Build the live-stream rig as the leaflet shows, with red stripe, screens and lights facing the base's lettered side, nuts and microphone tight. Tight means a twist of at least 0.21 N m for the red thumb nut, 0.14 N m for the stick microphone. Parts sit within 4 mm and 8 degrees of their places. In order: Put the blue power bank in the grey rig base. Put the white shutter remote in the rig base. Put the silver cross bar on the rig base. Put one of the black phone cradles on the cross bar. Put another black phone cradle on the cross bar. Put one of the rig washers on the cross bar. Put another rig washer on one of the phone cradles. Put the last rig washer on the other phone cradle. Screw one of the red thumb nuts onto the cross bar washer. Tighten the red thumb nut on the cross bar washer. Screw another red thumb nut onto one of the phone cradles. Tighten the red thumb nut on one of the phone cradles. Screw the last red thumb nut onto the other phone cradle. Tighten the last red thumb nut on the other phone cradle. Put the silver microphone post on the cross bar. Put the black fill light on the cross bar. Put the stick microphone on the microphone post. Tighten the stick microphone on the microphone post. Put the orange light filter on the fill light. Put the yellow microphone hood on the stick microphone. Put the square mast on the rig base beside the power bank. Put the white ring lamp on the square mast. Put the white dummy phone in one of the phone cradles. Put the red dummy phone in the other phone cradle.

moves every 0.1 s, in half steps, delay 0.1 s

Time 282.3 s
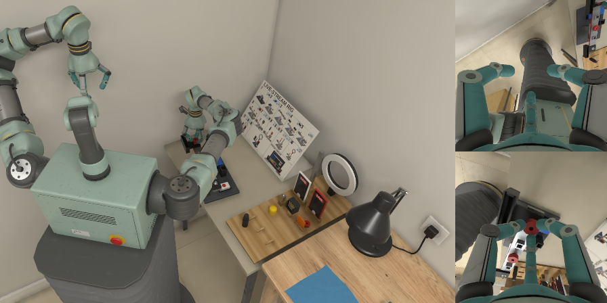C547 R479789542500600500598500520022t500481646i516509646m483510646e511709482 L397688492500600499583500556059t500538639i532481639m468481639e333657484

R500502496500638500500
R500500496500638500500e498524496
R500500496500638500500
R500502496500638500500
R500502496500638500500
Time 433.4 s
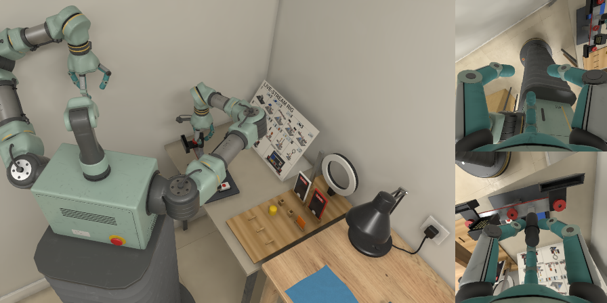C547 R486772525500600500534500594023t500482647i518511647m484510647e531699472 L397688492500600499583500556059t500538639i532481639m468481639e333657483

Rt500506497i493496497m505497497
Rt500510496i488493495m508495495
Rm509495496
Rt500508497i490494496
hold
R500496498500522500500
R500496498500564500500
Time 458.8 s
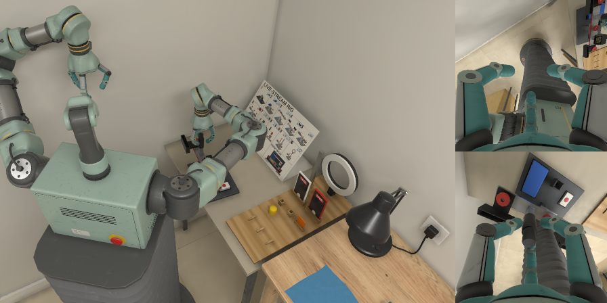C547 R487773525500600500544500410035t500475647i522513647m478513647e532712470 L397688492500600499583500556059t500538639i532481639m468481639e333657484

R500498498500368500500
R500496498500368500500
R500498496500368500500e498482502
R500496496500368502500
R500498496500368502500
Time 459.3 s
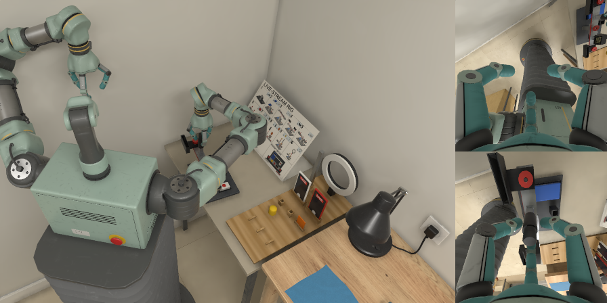C547 R487773525500600500599500486035t500475647i522513647m478513647e532705471 L397688492500600499583500556059t500538639i532481639m468481639e333657484

R502496498500368500500
R500496498500368500500
R500498498500368500500
R500498498500368500500
R500498498500390500500
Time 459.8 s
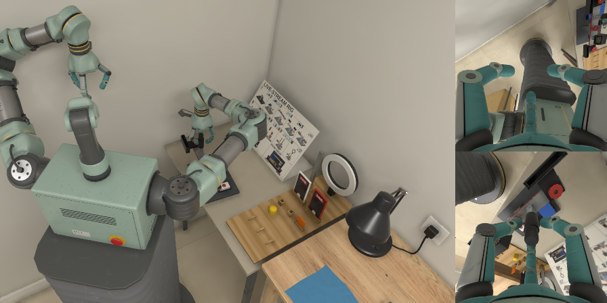C547 R487773525500600500568500573035t500475647i522513647m478513647e531701471 L397688492500600499583500556059t500538639i532481639m468481639e333657483

R500496498500432500500
R500496496500470500500
hold
Rt500505500i495497500m504497500
hold
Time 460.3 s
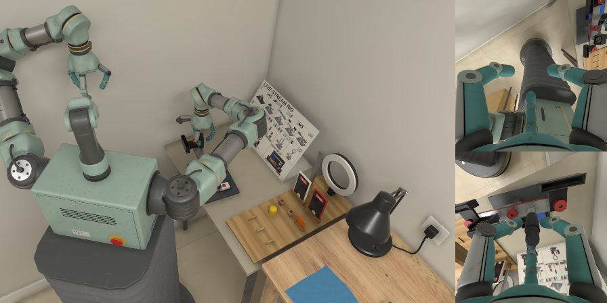C547 R487773525500600500534500594035t500475647i522513647m478513647e531698472 L397688492500600499583500556059t500538639i532481639m468481639e333657483

Rt500505500i495497500m505497500
Rt500505500i494497499m505497500
Rt500505500i497498499m505497500
Rt500499500i499499500m502499500
Rt500503498i494496497m505497497
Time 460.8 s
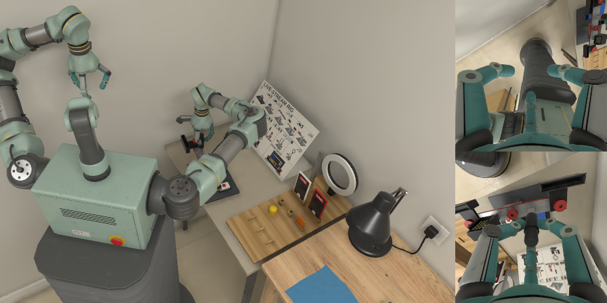C547 R487773525500600500534500594023t500481647i518510647m484509648e531698472 L397688492500600499583500556059t500538639i532481639m468481639e333657483

Rt500506497i490494496m508496496
Ri492496497m505497497
Rt500505498i493496497
R500498498500522500500
R500498498500562500500m506497497
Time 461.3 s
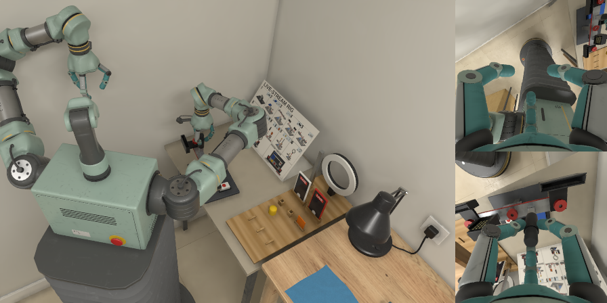C547 R487773525500600500534500594022t500481647i517510647m484509647e531698472 L397688492500600499583500556059t500538639i532481639m468481639e333657483

R502498498500600500500
R502498496500620500500e502528500 Le502502504
R502498496500626500500
R500498496500626500500
R500498498500628500500
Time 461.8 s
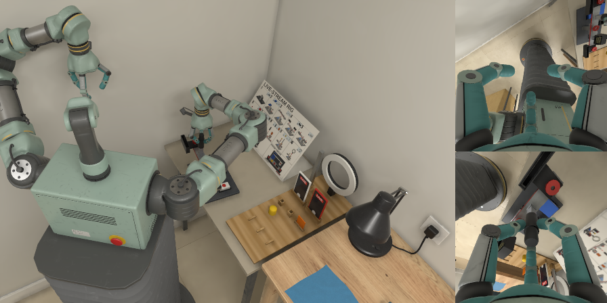C547 R487773525499600500589501546022t500481647i517509647m485509646e532702471 L397688492500600499583500556059t500538639i532481639m468481639e333657483

R500498498500628500500
R502498498500628498500m504496498
R500498498500628498500
R500498496500628498500e496528500
R500498496502628500500
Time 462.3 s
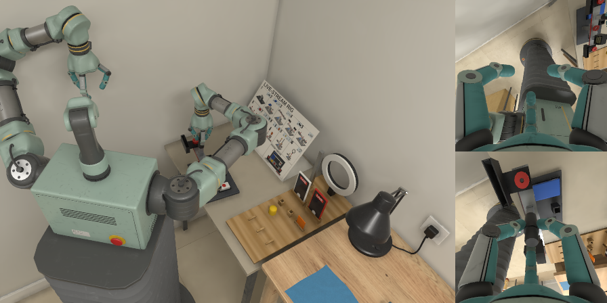C547 R487773525500600500590500456022t500481647i517509647m484509646e532706471 L397688492500600499583500556059t500538639i532481639m468481639e333657484

R502498496502628500500
R502498498500628500500
R502498498500606500500i491498496
R500498498500566500500
Rt500507497i490501496m503492497
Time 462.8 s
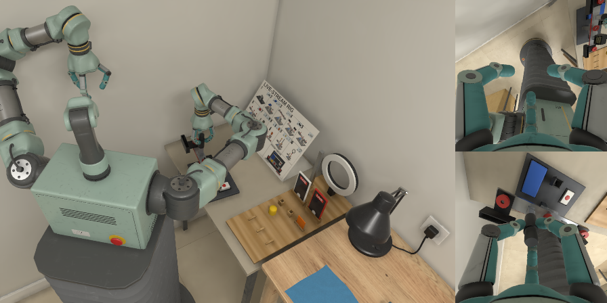C547 R487773525500600500524500403022t500481647i517507646m486512646e532712470 L397688492500600499583500556059t500538639i532481639m468481639e333657484

Rt500508497i490501497m504490497
Rm504488496
Ri490502497
R502496496t500506498i493500498m505493497
Rt500502499i497500499m502497499
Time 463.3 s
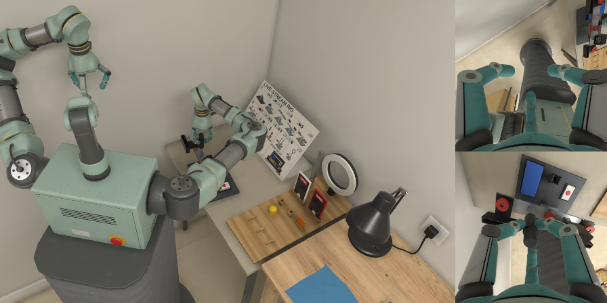C547 R487773525500600500518500402021t500481647i516507646m485511646e532712470 L397688492500600499583500556059t500538639i532481639m468481639e333657484

Rt500499500i501500500m500501500
Rt500498500i502501500m498501500
Rt500497500i503502500m497502500
R500498498t500497500i504503500m496502500
Rt500496499i504504500m495501500
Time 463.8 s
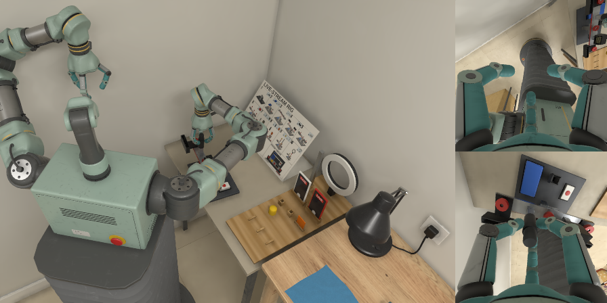C547 R487773525500600500517500402027t500477647i519508646m483514647e532712470 L397688492500600499583500556059t500538639i532481639m468481639e333657484

Rt500498499m496500500
Rt500499500i501503500m497499500
hold
Rm499499500
hold
Rt500504500i497499500m503498500
Rt500506500i496498500m504497500
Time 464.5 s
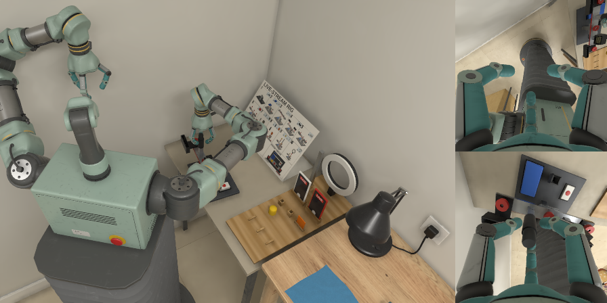C547 R487773525500600500517500402034t500475647i522512646m478513647e532712470 L397688492500600499583500556059t500538639i532481639m468481639e333657484

Rt500506500m504497500
Rt500506500i496497500m504497500
Rt500501500i496497500m501500500
Ri496498500
Ri496498500
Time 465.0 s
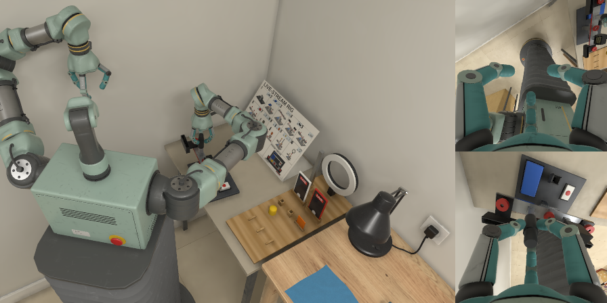C547 R487773525500600500517501402024t500480647i516509647m482511647e532712470 L397688492500600499583500556059t500538639i532481639m468481639e333657484

Rt500506498i496498498m506496497
Rt500517492i484491490m519488489
Rt500521489i478487485m525485485
Ri478487485m524485485
Rt500520490m524485485
Ri477487485m525484484
Rt500520489i477487484
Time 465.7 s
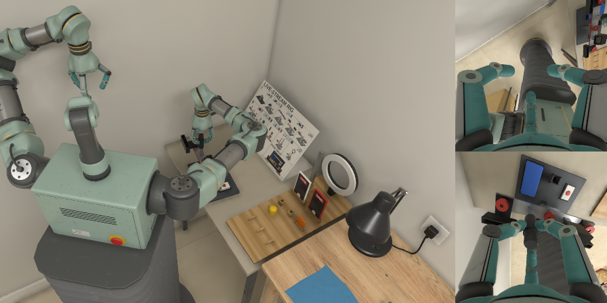C547 R487773525500600500517500402019t500483646i514508646m483511646e532713470 L397688492500600499583500556059t500538639i532481639m468481639e333657484

R500496498500502500500t500521489i476487484m526483483
R500496498500514500500i475486483
R500496496500528500500t500522488m527483482
R500496496500540500500i474486482m527482481
R500496496500546500500e492518502
R500496496500548500500t500521489i475488484m524482484
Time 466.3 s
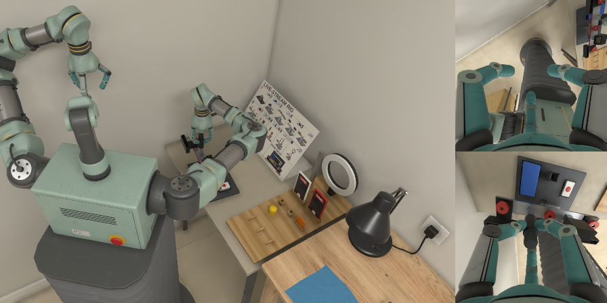C547 R487773525500600500505500400019t500483646i514507646m484511646e532713470 L397688492500600499583500556059t500538639i532481639m468481639e333657484

R500496496500546500500i474489483m523481483
R502496496500534500500t500524487i470489480m524478481
Rt500526484i467488476m526476478
Rm525476478
hold
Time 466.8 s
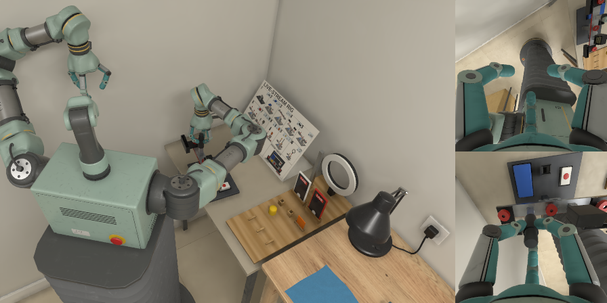C547 R487773525500600500477500403019t500482646i516505646m487513646e532716470 L397688492500600499583500556059t500538639i532481639m468481639e333657484

hold
Rt500516492i479492488m516484489
Rt500503499i496499499m503497499
Rt500499500i501501500m499500500
Rt500498500i502501500m498501500
Rt500497499i502502499m497501499
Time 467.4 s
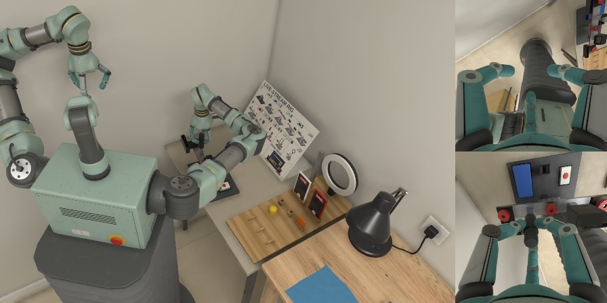C547 R487773525500600500476500403022t500481647i517505646m486514646e532716470 L397688492500600499583500556059t500538639i532481639m468481639e333657484

R500498498t500495500i505504500m495501500
Rt500495500i504505500m494500500
Ri503505501m496499501
Rt500499500m497498500
hold
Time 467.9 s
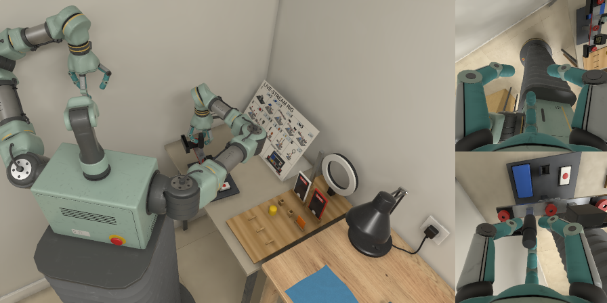C547 R487773525500600500476500403034t500475647i522510646m480514646e532716470 L397688492500600499583500556059t500538639i532481639m468481639e333657484

Ri500501500m499499500
hold
Ri500501500
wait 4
R498496498
hold
hold
hold
R500470498
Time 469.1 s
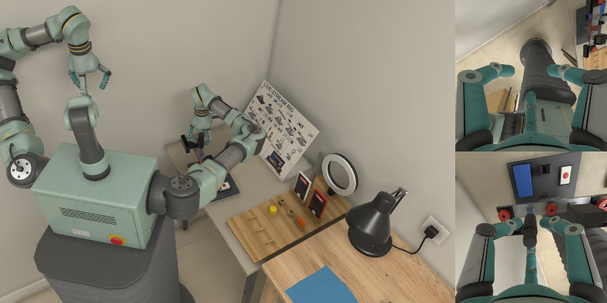C547 R487773525500600500476500403035t500475647i522513647m478513646e531716470 L397688492500600499583500556059t500538639i532481639m468481639e333657484

R500438498t500504500i496498500m503498500
R500404498t500505500m504498500
R502384494t500505500i496498500m504498500
R513376487500504500500t500503499i496498499m503498499
R531376476500508500500t500508497i490494496m510494496
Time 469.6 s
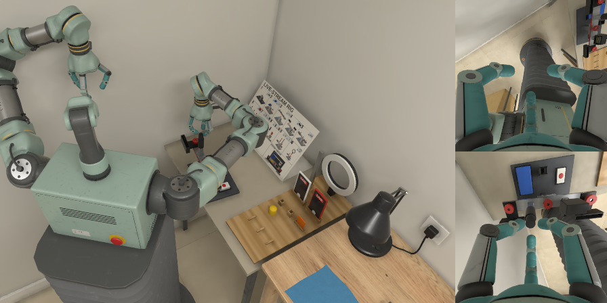C547 R487757525500600501476500403026t500480647i518511647m482511646e532707471 L397688492500600499583500556059t500538639i532481639m468481639e333657484

R562402457500514500500t500502499i498498499m502498499
R589432439500518500500t500504499i495497498m505497498
R608466426498522500500t500496502i505503502m496502502
R616484420498524500500
R620494418498526500500e579510410
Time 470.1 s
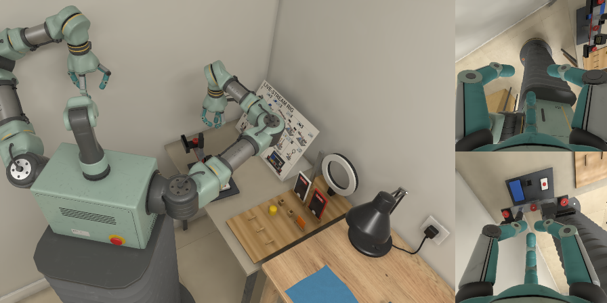C547 R502741515500600501465501406017t500483646i514508645m486508645e543696461 L397688492500600499583500556059t500538639i532481639m468481639e333657484

R618498418500526500500i502501501
R618498420500526500500
R616498420500526498500
R616496420498526498500
R616498420498526498500
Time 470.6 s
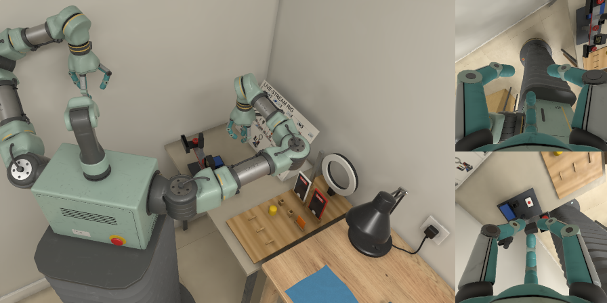C547 R528741498500600501448501415023t500480647i518510647m483509646e560697439 L397688492500600499583500556059t500538639i532481639m468481639e333657484

R616498420500526500500
R616498418500526500500
R616498418500524500500
R614496420500524500500
R614496420500526498500
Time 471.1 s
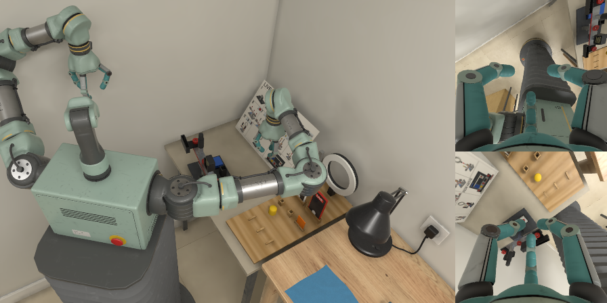C547 R553741481500600500433500426023t500480647i518510647m483510646e569698416 L397688492500600499583500556059t500538639i532481639m468481639e333657484

R614496420500526498500
R616498420498526498500
R614500420498524500500
R612514422500524500500
R604534426500524498500
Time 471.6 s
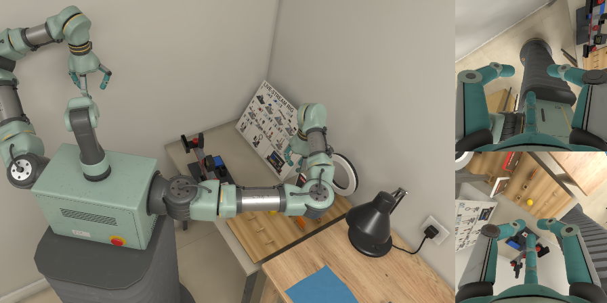C547 R578741464500600500420500440023t500480647i518510647m483510646e571699397 L397688492500600499583500556059t500538639i532481639m468481639e333657484

R585568439500520498500
R560596455500514498500
R533620474
R513632487
R502636496
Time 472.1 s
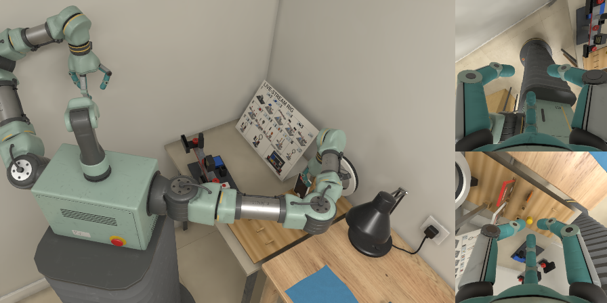C547 R593759454500600500414500449023t500480647i518510647m483509646e570701387 L398688491500600499583500556059t500538639i532481639m468481639e333657484

R498638496
R496636498
R496634498
R498624498
R498610498
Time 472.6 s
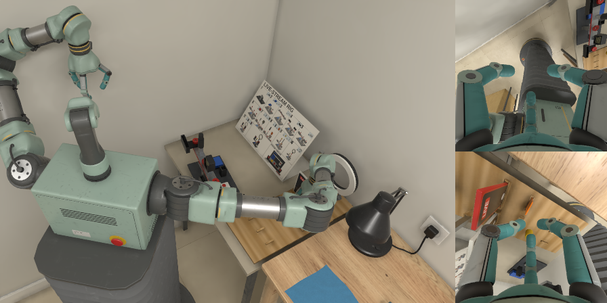C547 R593789454500600500414500450023t500480647i517510647m483509646e571705391 L397688492500600499583500556059t500538639i532481639m468481639e333657484

R498584498
R498560498e500516534
R498532498
hold
hold
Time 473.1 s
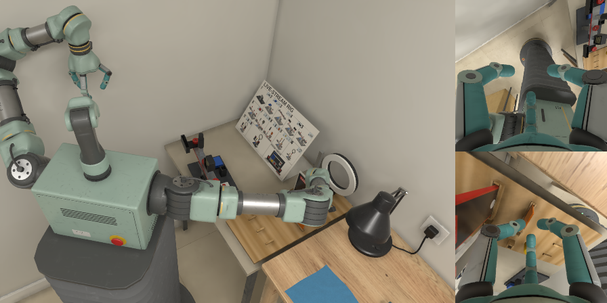C547 R594805454500600500414500449023t500480647i517510647m483509646e570709398 L398688492500600499583500556059t500538639i532481639m468481639e333657484

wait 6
R496496498
hold
hold
hold
R494512504
R492528506
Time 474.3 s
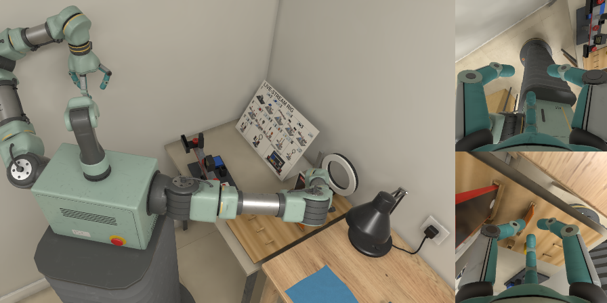C547 R593805454500600500414500449023t500480647i517510647m483509646e570709398 L397688492500600499583500556059t500538639i532481639m468481639e333657484

R492538506500498500500
R496536502
R498522500
hold
R498500498
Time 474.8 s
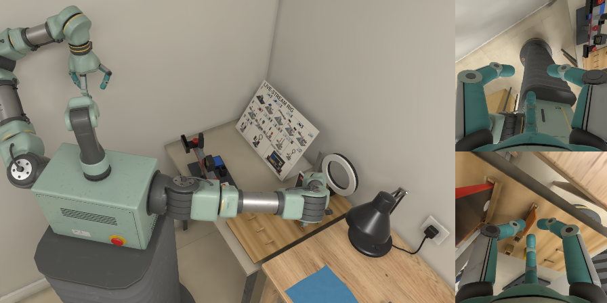C547 R593812455500600500414500449023t500480647i517510647m483509646e570712402 L398688492500600499583500556059t500538639i532481639m468481639e333657484

hold
Rt500505500i496498500m503498500
hold
Rt500505500i495497500m504498500
Rt500505500i495497500m504498500
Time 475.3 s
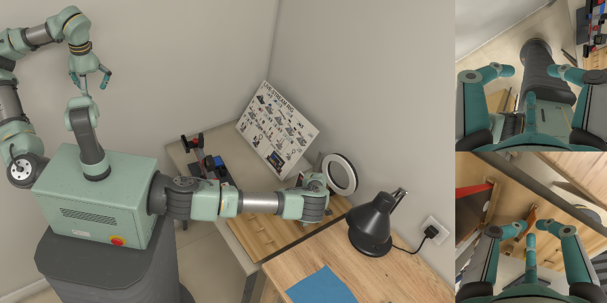C547 R593813455500600500414500449017t500485647i515508647m485508646e570712402 L397688492500600499583500556059t500538639i532481639m468481639e333657484

Rt500505500i495497500m504498500
Rt500505500i495497500m504498500
Rt500501500i495497500m504498500
Ri500500499m504497500
Rt500500499m505497500
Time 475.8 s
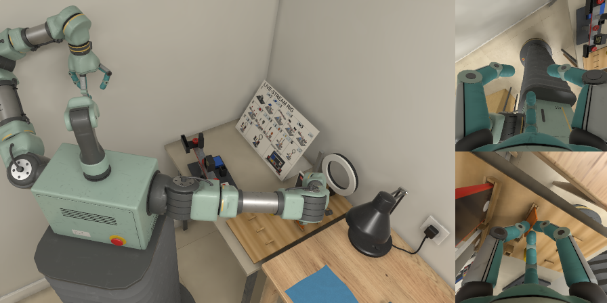C547 R593813455500600500414500449006t500488647i509506648m490506647e570712402 L397688492500600499583500556059t500538639i532481639m468481639e333657484

Ri501500499m505497500
Rt500502499i499499500m501499499
Rt500506497i494496497m504496496
Rt500509496i490494495m508494494
Rt500510495i490493494m510493493
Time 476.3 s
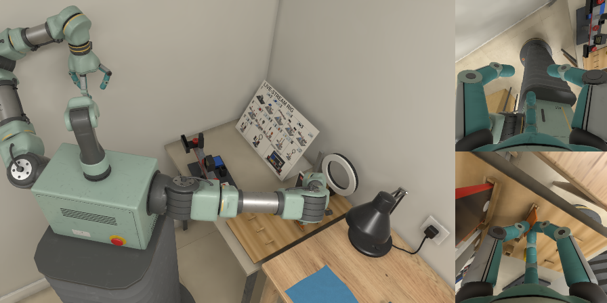C547 R593813455500600500414500449003t500489647i508505646m493505646e570712402 L397688492500600499583500556059t500538639i532481639m468481639e333657484

hold
Ri492494495m509493494
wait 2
R498478498
R496458498
R492432500
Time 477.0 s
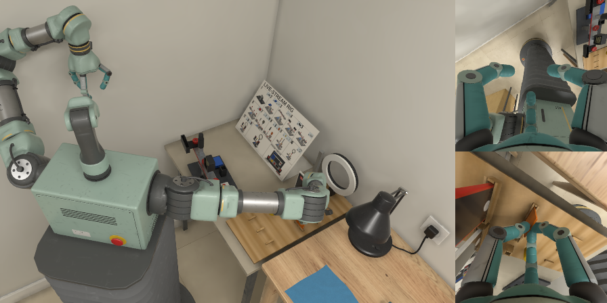C547 R593811455500600500414500449001t500489646i507505646m494504646e570712402 L398688492500600499583500556059t500538639i532481639m468481639e333657484

R482416505
R451414519500502500500i493494495m508492494
R418422532500504500500
R390432544500506500500
R381436550500506500500
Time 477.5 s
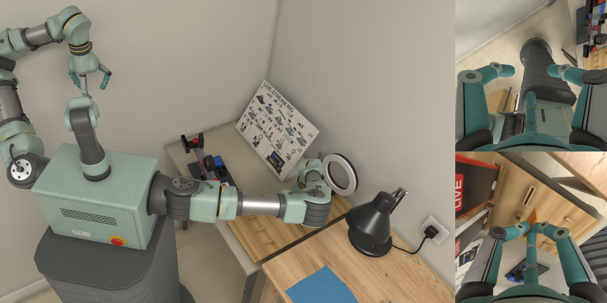C547 R584796459500600500413500450001t500489646i507504645m494504646e571707396 L397688491500600499583500556059t500538639i532481639m468481639e333657484

R379438551498506500500
R379440551500506500500
R379440551500506500500
R378440549500506502500e495496564
R379440551e492490577
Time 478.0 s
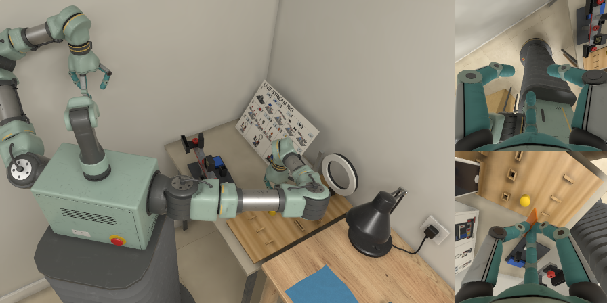C547 R559783470501600500411501454001t500489646i507504645m494504646e570706401 L397688492500600499583500556059t500538639i532481639m468481639e333657484

R378440549500504500500
R377440551500506500500i494493496m507491495
R376440549500506500500
R379440551500506502500
R378438549500506500500
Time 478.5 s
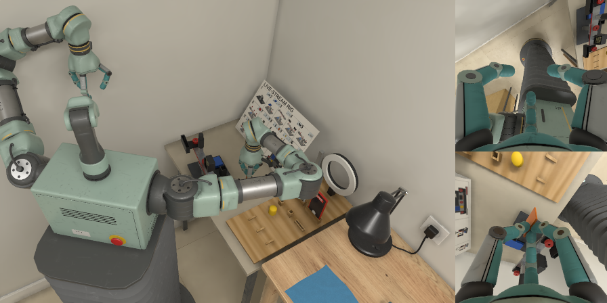C547 R533771481501600500409501458001t500489646i507504646m494504646e568704418 L397688492500600499583500556059t500538639i532481639m468481639e333657484

R378440549500506500500
R378440549500506500500
R378440549
R380442548500504502500e436472608
R392460544500504500500
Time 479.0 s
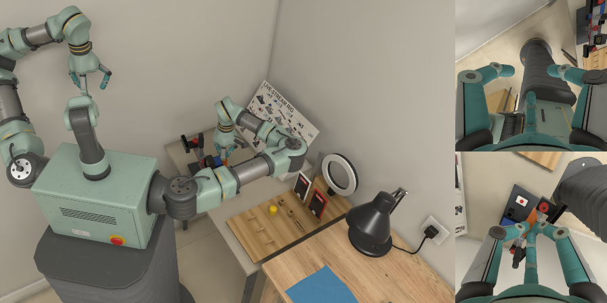C547 R508759492501600500408501461001t500489646i507504646m494504646e559701441 L397688492500600499583500556059t500538639i532481639m468481639e333657484

R410482537500504500500
R441510521
R472528509
R494524500
hold
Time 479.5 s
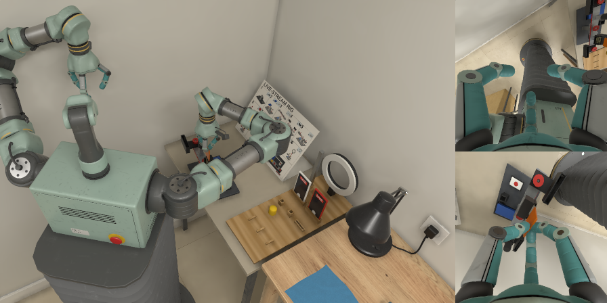C547 R493758499501600500407501463001t500489646i507504646m494504646e549699456 L397688492500600499583500556059t500538639i532481639m468481639e333657484

hold
hold
R498498498
hold
hold
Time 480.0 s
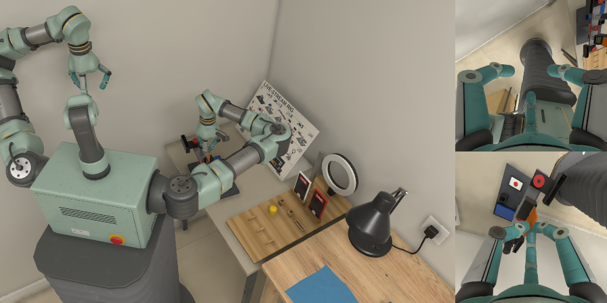C547 R493759498501600500407500463001t500489646i507504646m494504646e549700455 L397688492500600499583500556059t500538639i532481639m468481639e333657484

hold
Ri495493496
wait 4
R500498498
hold
hold
R498502494508500500500
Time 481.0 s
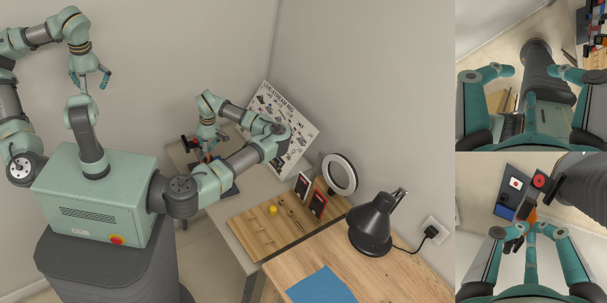C547 R494759499501600500407500463001t500489646i507504646m494503646e549700455 L397688492500600499583500556059t500538639i532481639m468481639e333657484

R495504490516500501500
R491506486520498501500
R491504486522498501500
R493508490516498501500
R498512494
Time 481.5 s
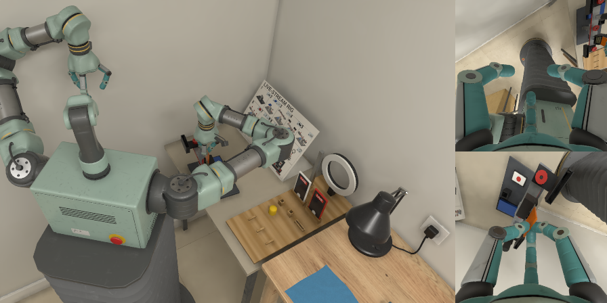C547 R492761497500599511407504462001t500489646i507504646m494503646e551702453 L397688492500600499583500556059t500538639i532481639m468481639e333657484

R504512500
R506510502
R506512502
R502514498
hold
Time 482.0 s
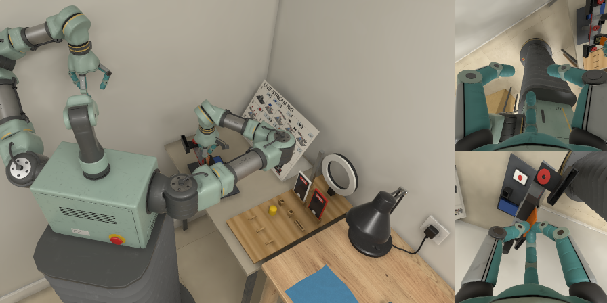C547 R493764498500599513407505462001t500489647i507504646m494503646e552705451 L397688492500600499583500556059t500538639i532481639m468481639e333657484

R500504494
R501500490t499510495i496493496m506491494
R503500486
R503500490496500498500
R500500496492500496500
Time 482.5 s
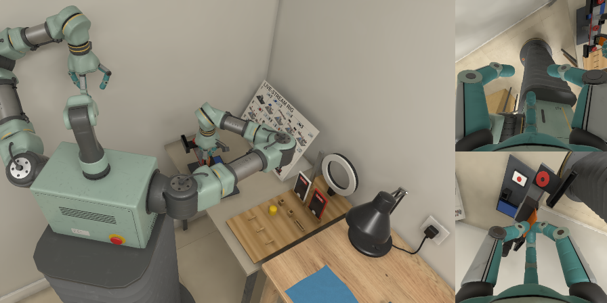C547 R494765496500599514407505462001t500489647i507504645m494503646e553706450 L397688492500600499583500556059t500538639i532481639m468481639e333657484

R498500504488500497500
R496502508484498497500
R497504512482500499500
R495504512482500499500
R494502508
